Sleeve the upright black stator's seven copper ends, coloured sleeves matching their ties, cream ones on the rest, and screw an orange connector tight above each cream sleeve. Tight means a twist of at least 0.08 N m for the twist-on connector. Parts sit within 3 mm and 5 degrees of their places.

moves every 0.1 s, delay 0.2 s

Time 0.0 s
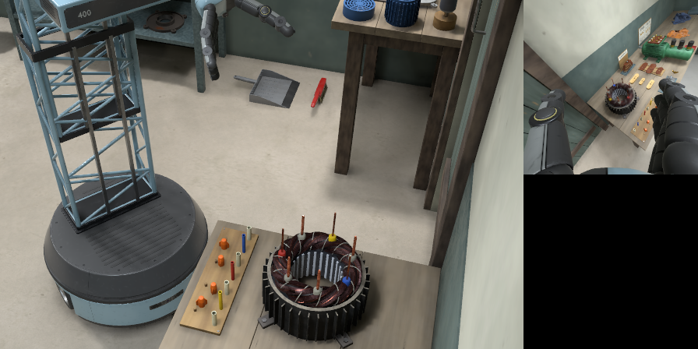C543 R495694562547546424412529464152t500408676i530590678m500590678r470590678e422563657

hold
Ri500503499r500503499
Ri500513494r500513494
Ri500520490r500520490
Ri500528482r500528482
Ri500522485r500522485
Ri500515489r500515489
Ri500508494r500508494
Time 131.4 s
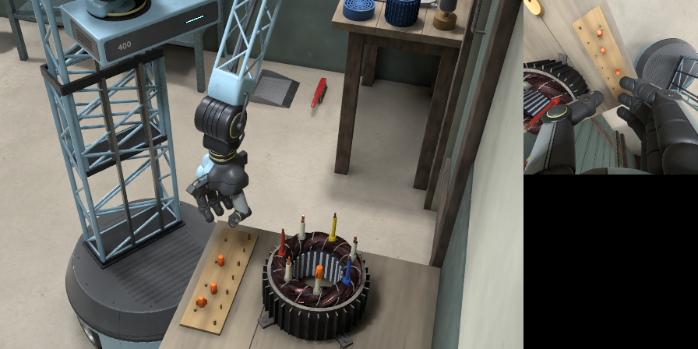C543 R481785522500600500427500569025t500475675i530523678m500523678r470523678e509622580

R496540503500487500500e505531480
R498534502500490500500e506529486
R499529501500494500500e505525489
R499522500e503520491
R500517500
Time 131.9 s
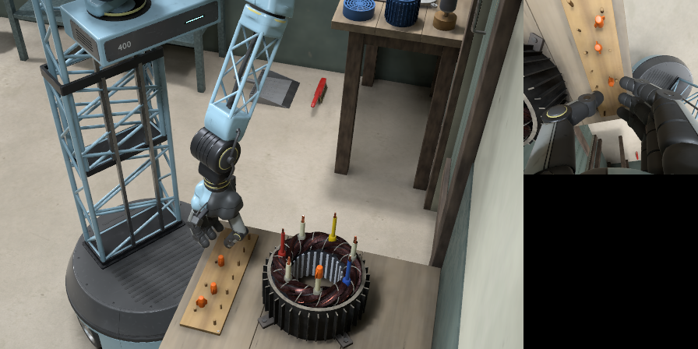C543 R478806524500600500414500550025t500475675i530523678m500523678r470523678e511637569

R501511500
R501505500
R500501500
hold
R499500500500499500500
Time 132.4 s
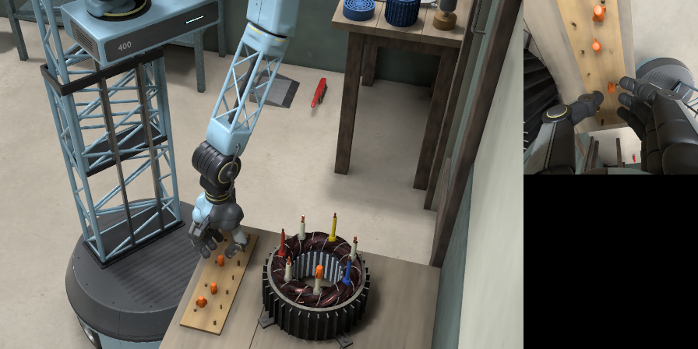C543 R478813524500600500413500550025t500475675i530523678m500523678r470523678e512642567

hold
hold
R500505500
R500511500
R499515500
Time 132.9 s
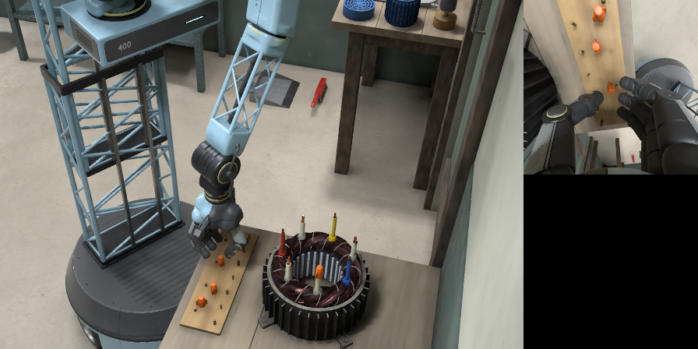C543 R478813524500600500413500549025t500475675i530523678m500523678r470523678e512642567

R499516499t500501500i500499500m500498499r500499500
R499512499499499499500t500504500i500495500m500494499r500495500
R499508500t500507500r500492500
Rt500504500m500496500r500496500
Rt500504500i500495500m500496500r500495500
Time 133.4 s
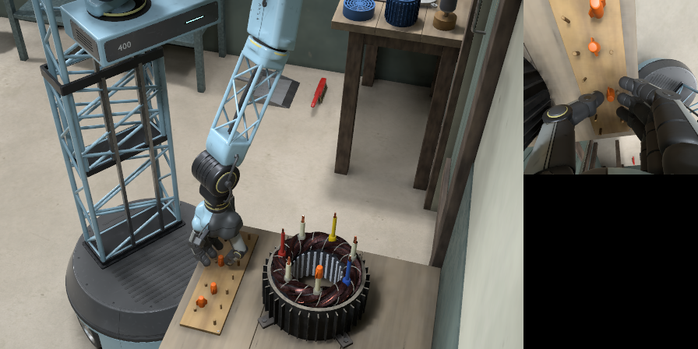C543 R477820524500600500412500548018t500478675i530520678m500519678r470520678e513649565

R500500500t500504500i500495500r500496500
Rm500496500
Rt500501500i500500499m500499500r500500499
Rt500503498i500500499m500498499r500500499
R500499500t500506497i500499499m500497498r500499499
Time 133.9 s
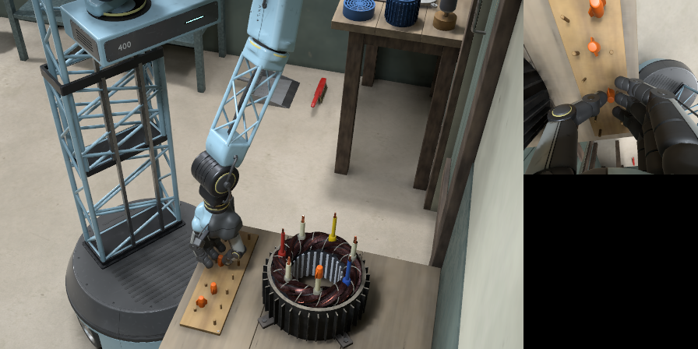C543 R477820524500600499412501548011t500482676i530515677m500517678r470514677e513649565

R500492500
R500483500i500498500m500495499r500498500
R500473500t500504499
R500466500500499500500
R501457499501498500500m500494498r500499500
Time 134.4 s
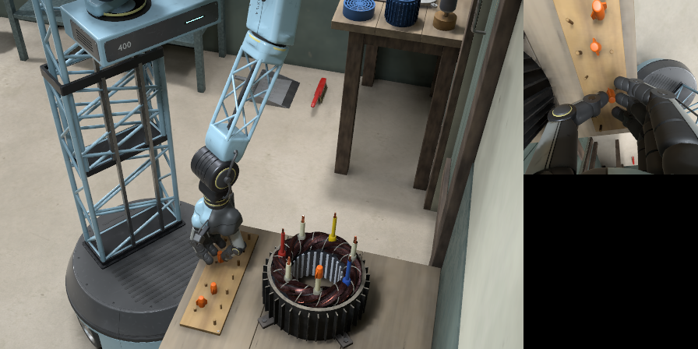C543 R477814524501600499412501548010t500484674i530513677m500518678r470513677e512643566

R503451499501498500500i500499500m500493498e494459522
R506448499500498501500r500499500
R510449498500497501500
R515451496t500504499r500499500
R519452494501498500500i500499500
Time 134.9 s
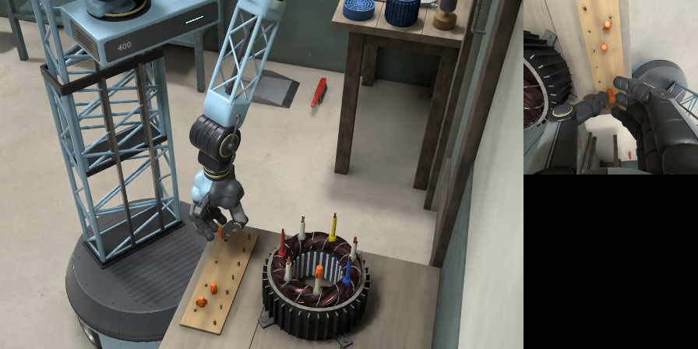C543 R481786523500600499410501544010t500484675i530512677m500517678r470512677e508622578

R525455493501497500500
R531460492501497501500t500505499
R537467489500498501500m500493498r500499500
R543472487500498501500
R547480486500497500500i500499500m500492497
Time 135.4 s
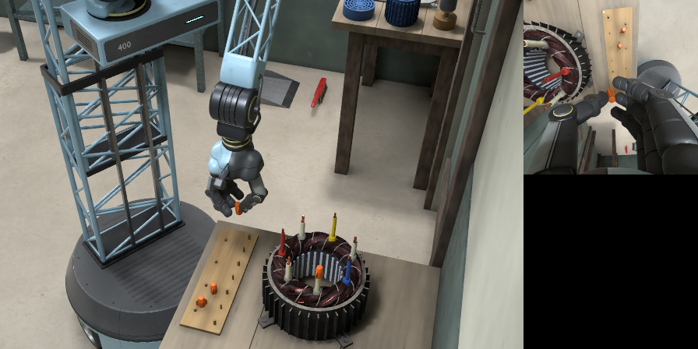C543 R496765518500600500409500541010t500485675i530512677m500517679r470511677e508611594

R549487486500497500500e514513514
R550493485500497500500e516518509
R550497485t500504499
R550499485500498499500t500503499m500493498
R550501486500497499500i500501500
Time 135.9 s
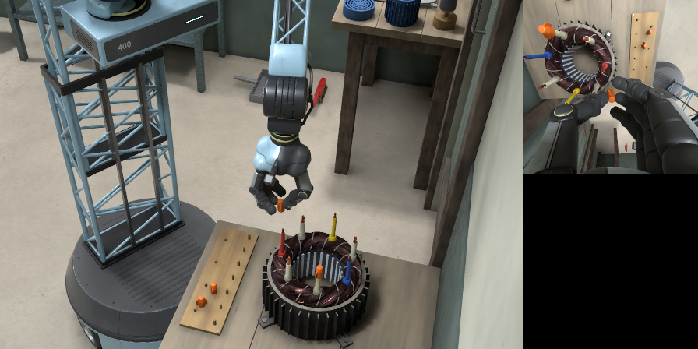C543 R522760511499600500407499536010t500484676i530511677m500517678r470511677e516617601

R549502486t500503499m500494498r500501500
R548502487500498500500t500502499
R544503487500498499500
R538504488500498499500m500493497
R530505490499498499500t500503499
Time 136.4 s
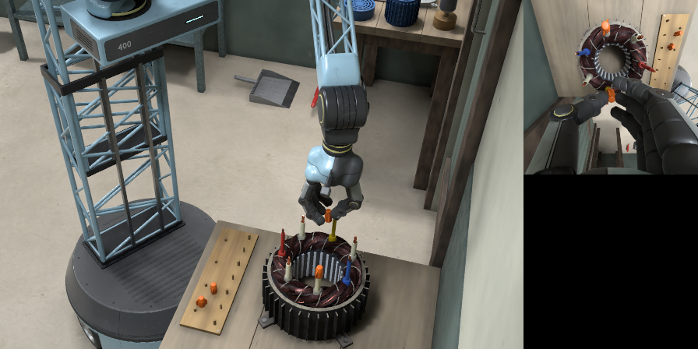C543 R545761505499600501405499533010t500484676i530511677m500517679r470511677e522630599

R524506493t500504499r500499500
R516509496t500505498i500499500m500493498
R508510498
R502508499
R500504500
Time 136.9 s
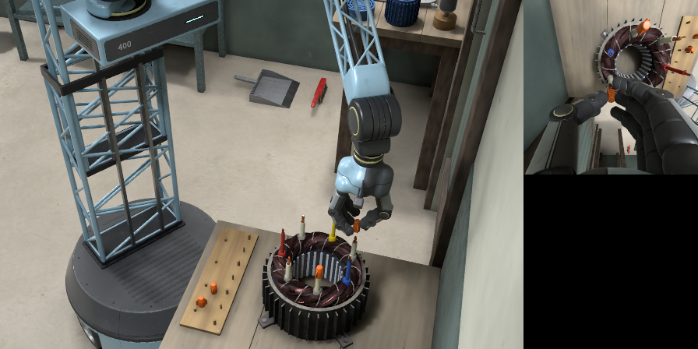C543 R556766501499600500405499531010t500484676i530511677m500516678r470511677e524638596

hold
Rt500504499i500501500
hold
Rt500503499
Rr500501500
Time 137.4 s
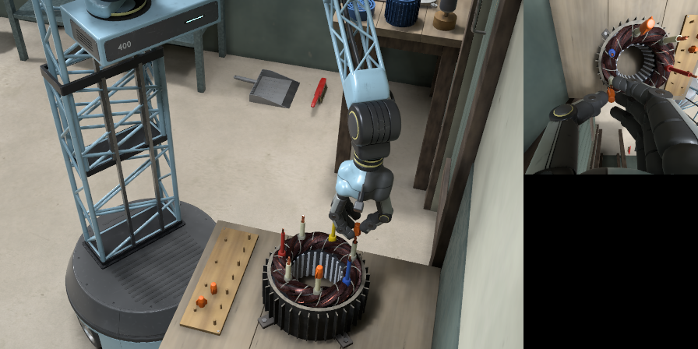C543 R556766501500600500405500531010t500484676i530511677m500516678r470510677e524638596

R500502500m500494498
R499504500
R499505500
R499505500
R499506500
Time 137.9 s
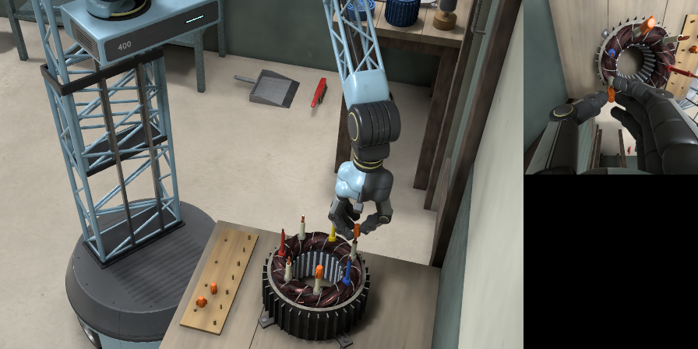C543 R556768501500600500405500531010t500483676i530512677m500516678r470511677e524639595

R500506500
R500505500
R500505500
R499506500
R500506500
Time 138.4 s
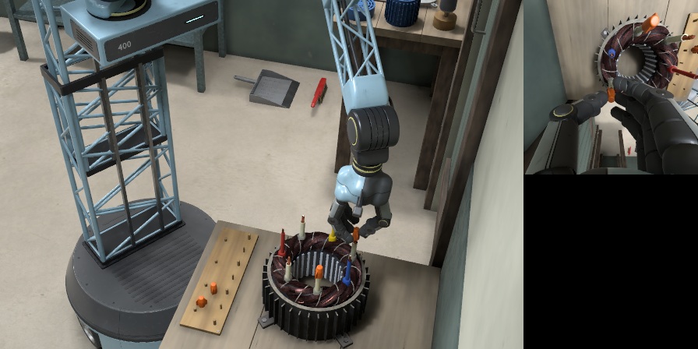C543 R555770501500600500405500531010t500483676i530512677m500516678r470511677e525640595

R500505500
R500500500
Rt500504499m500493498r500499500
hold
hold
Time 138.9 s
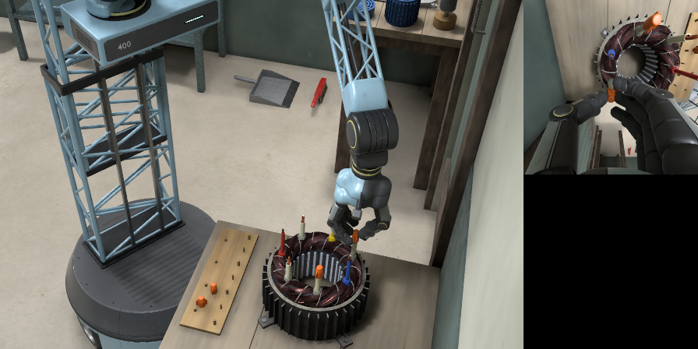C543 R555772501500600500405500531010t500483676i530512677m500516678r470511677e525641594

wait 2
R500500501500502500500
R500500501500515500500t500503499m500494498r500501500
R500501501500529500500
R500501501500539500500m500495498e509516512
R500501501500544500500t500502499m500496498
R500501501500545500500t500501499m500498499
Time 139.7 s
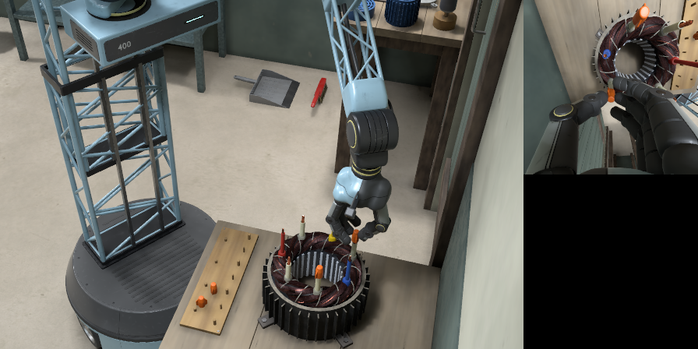C543 R555772501500600500422500563010t500483676i530512677m500516678r470511677e527645597

R500501501500544499500t500501500m500501500
R500501500500538499500t500499500i500501500
R499500500500529500500i500502500m500501500r500501500
R499499500t500499500m500501500r500502500
R499496500500496500500t500498500i500503500m500503500r500503500
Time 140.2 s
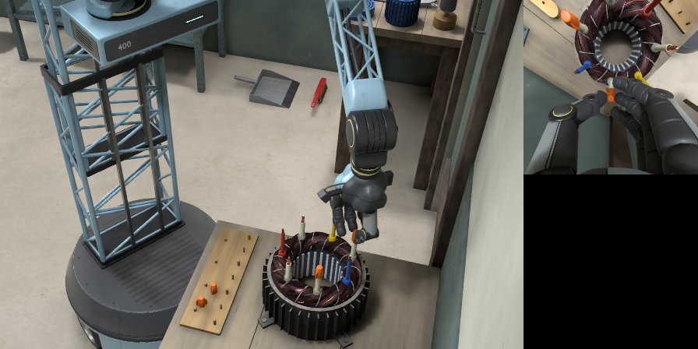C543 R555772501500600500482500598012t500482676i530512677m500517678r470511677e530650601

R500494500500479500500t500494499i500506500m500505500r500507500e495487495
R500496499500465500500i500506501m500504500r500507501e493484491
R500498499500457500500t500497500i500506501m500502500r500506501e493486489
R499500499500455500500t500499500r500504501
R500499500500455500500
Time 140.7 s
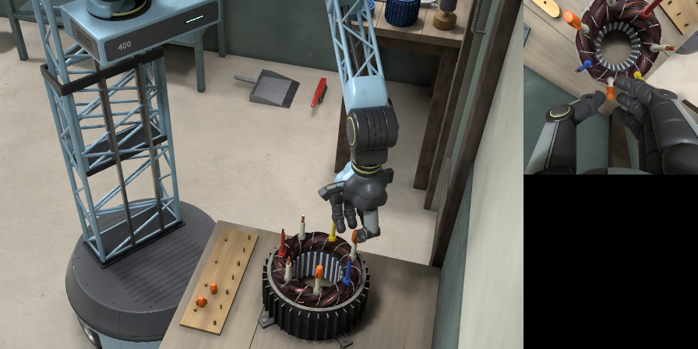C543 R555771501500600500444500583022t500476676i530519678m500521678r470519677e528645599

R500499500500455500500
R500500500500455500500
R500500500500455500500
R500500500500455501500
R500499500500454500500
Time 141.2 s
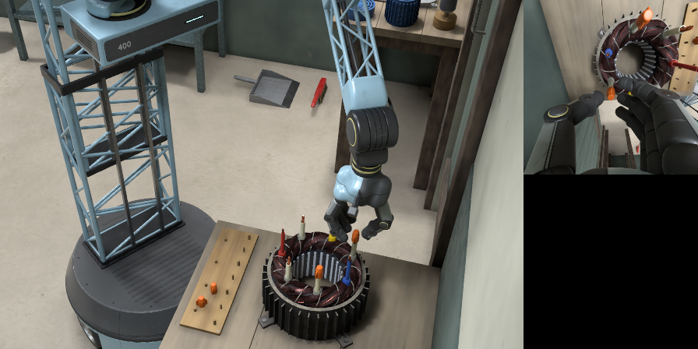C543 R556771501500600500403500524022t500476676i530521678m500521678r470521678e524639594

R500499500500454500500
R499500500500454500500
R500500500501453500500
R500500500501453500500
R500499499500452500500
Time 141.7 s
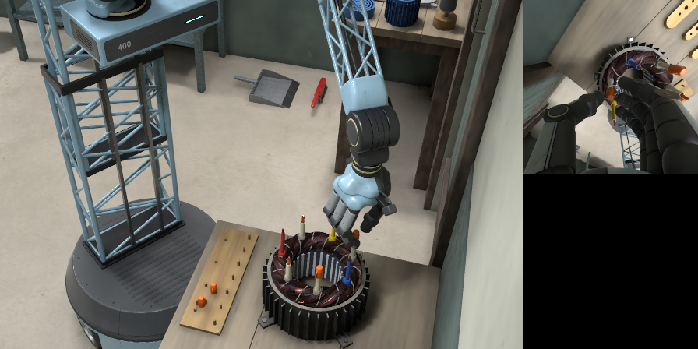C543 R556771502500600500418500443022t500476676i530521678m500521678r470521678e519633587

R499499500500451500500
R499500500500451500500
R499501499500451500500t500501500m500499500
R500503499500459500500t500504500i500496500m500495500r500496500
R500507501500471501500t500505500r500495500
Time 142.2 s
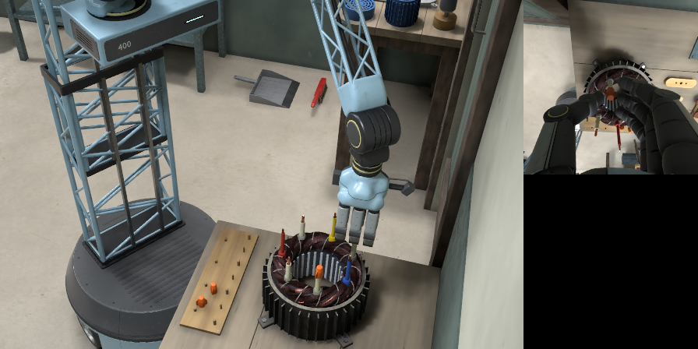C543 R555771501500600499501499400022t500476676i530521678m500521678r470521678e513627579

R500506500500485500500t500505500i500495500m500495500
Rt500505500i500495500m500495500r500495500
R499500500500499500500t500502500i500499500m500499500r500500499
Rt500505498i500499499m500498499r500499499
R500500500500501500500t500508496i500498498m500496497r500498498
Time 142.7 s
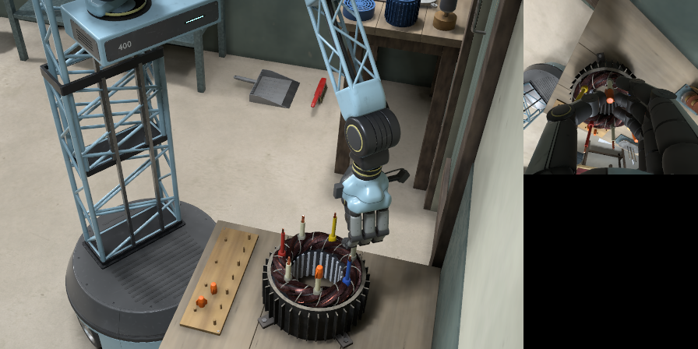C543 R556773501500600499528500404012t500481676i530515678m500516679r470515678e511627577

R500500500500513500500t500508496m500495497r500497499
R500500499500529500500t500509497i500497500m500494498r500496500
R500500499500542500500t500508497i500498500r500497500
R500500499500547499500m500493498
R500500499499549499500
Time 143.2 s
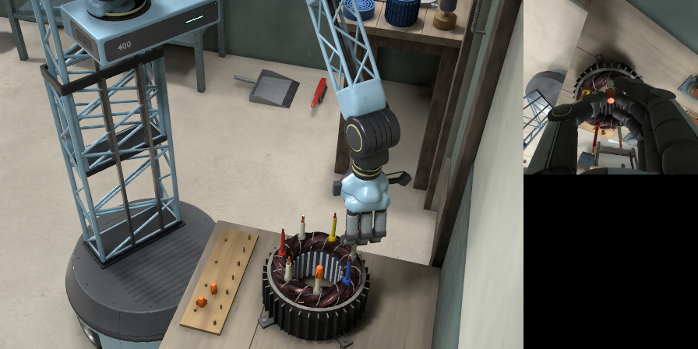C543 R555773502499600500493500400011t500483675i530512677m500517678r470512677e514629580

R500500499499550499500i500499500
R501500499500550500500
R500500499500549500500e514516517
R500500499499547500500
R500500499499546499500
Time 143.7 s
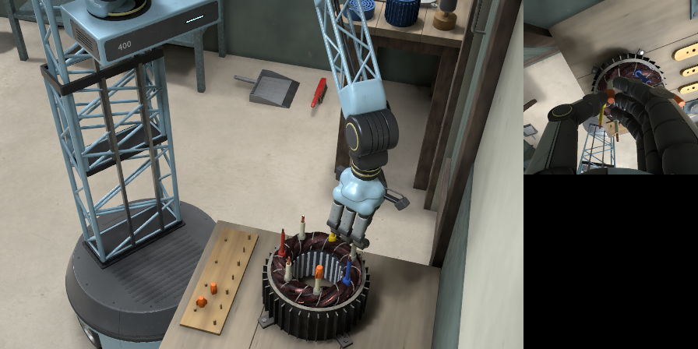C543 R555773501500600500418500443010t500483675i530511677m500516678r470511677e520635588

R500500499500546499500m500492498
R500500499500545500500
R500500499499545500500
R500501499499545500500r500499500e511518514
R499501499500545500500m500491497e515528522
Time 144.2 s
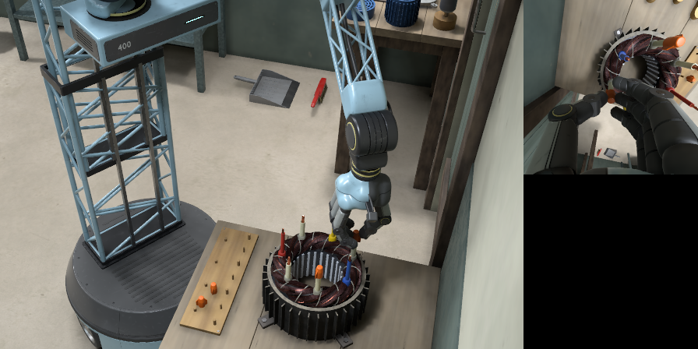C543 R556773501500600499402500522010t500484675i530511677m500517679r470511677e525642595

R500501500500544500500e517536524
R500501500499543499500t500505498m500494498e513530520
R500501500499543499500t500501500m500498500e509524515
R499501500500543499500t500499500m500501500r500501500
R500501500500538500500i500501500r500502500
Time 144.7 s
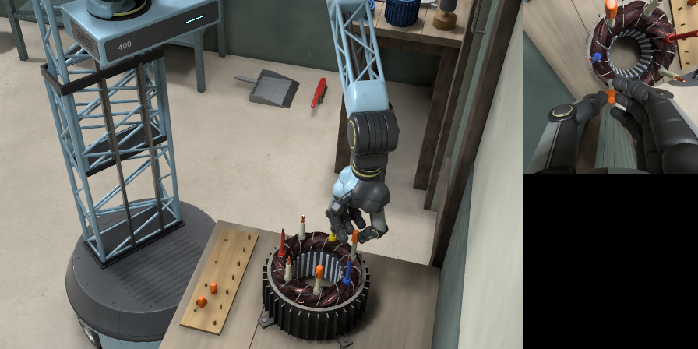C543 R555773501500600499442501581011t500484675i530511677m500517679r470510677e532656605

R500501500500529500500t500499500i500502500m500501500
R500498500t500499500r500502500
R500493500500496500500t500496500i500504500m500503500r500504500
R499492500500479500500t500495500i500504500m500504500r500504500e495481494
R499495500500466500500t500496500i500505501m500503500r500505501e488464482
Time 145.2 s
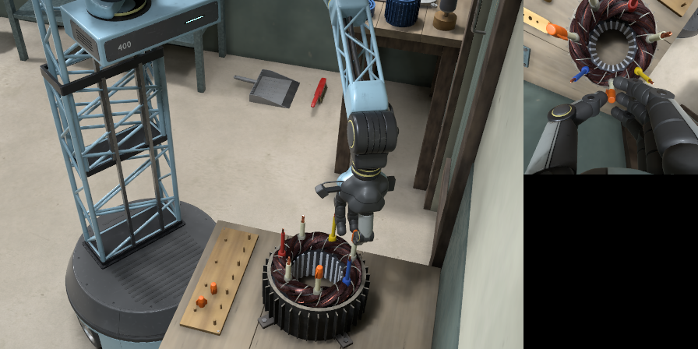C543 R556772501500600499484501599015t500481675i530513677m500520679r470513677e533658606

R499498499500458500500i500505501m500501499r500505501e486464481
R500499499500455501500i500504501m500499499r500505501
R501500501500455501500i500503501
R501500501501455501500
R499499500501455500500t500499500i500502500
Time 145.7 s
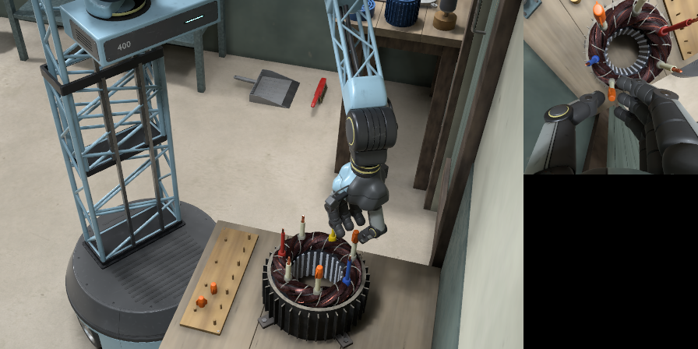C543 R556771501500600499422500563021t500478675i530519678m500522678r470520678e528645599

R499500500500456500500i500501500
R500500500500456500500
R501499501500455500500
R499500499500455500500
R499500499500454501500
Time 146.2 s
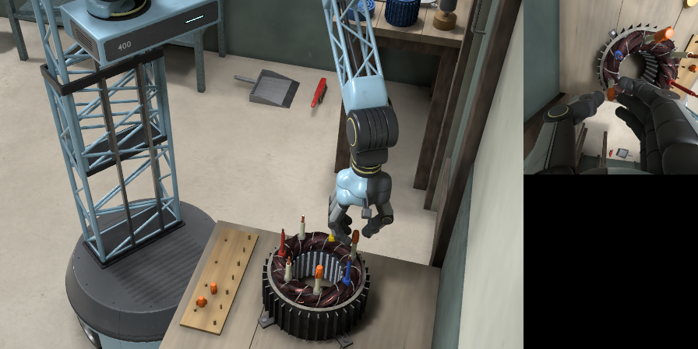C543 R556771501500600499401500486021t500477675i530521678m500522678r470520678e524639594

R500500500501454501500
R500499500501454501500
R499499500500453500500
R499499500500452500500
R500500500501452500500
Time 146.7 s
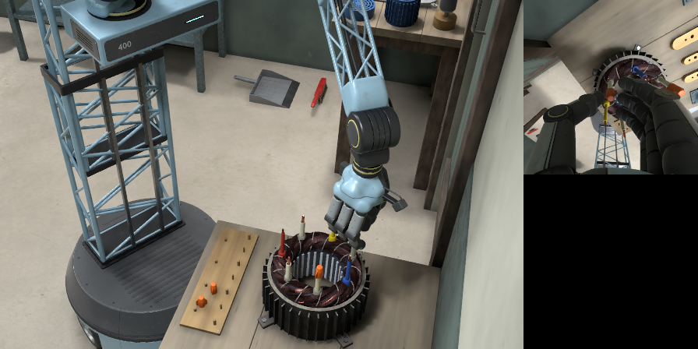C543 R556771501499600500438499422022t500477675i530521678m500522678r470520678e519633587

R500501499501452501500
R499502500500453501500i500499500m500499500
R500504500500462500500t500504500i500496500m500495500r500496500
R500506500501474500500e488496483
R500506500501487500500i500496500m500495500e491498486
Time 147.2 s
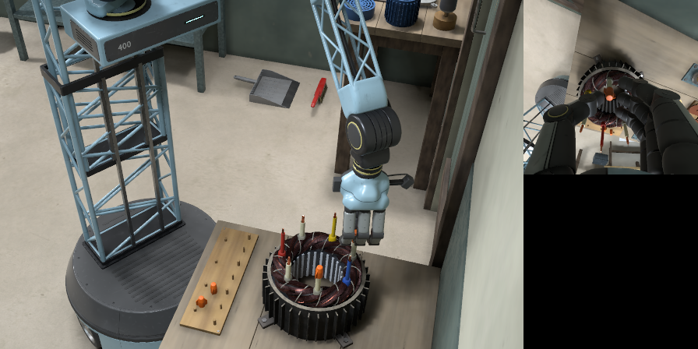C543 R555771501499600499519499402021t500477675i530520678m500521678r470520678e513628579

Rt500504500i500495500m500495500r500496500e495498493
Rt500501500i500501500m500499500r500501500
R500500500500500500500t500504498i500499499m500499499r500499499
R500501499500502500500t500506497i500499499m500497498r500498499
R500500500500514500500t500508497i500497499m500496498r500497499
